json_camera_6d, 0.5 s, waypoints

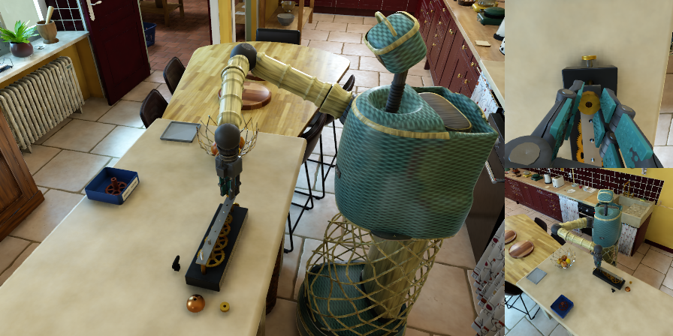R -81 82 1345, 0 80 60, 83 34 -44, 25. Base. Camera 1037, 0 -79 -61
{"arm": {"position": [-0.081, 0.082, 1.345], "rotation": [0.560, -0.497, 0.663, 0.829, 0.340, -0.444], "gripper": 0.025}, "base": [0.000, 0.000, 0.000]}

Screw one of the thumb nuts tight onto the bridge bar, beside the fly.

{"arm": {"position": [-0.081, 0.075, 1.339], "rotation": [0.559, -0.498, 0.663, 0.829, 0.339, -0.445], "gripper": 0.016}, "base": [0.000, 0.000, 0.000]}
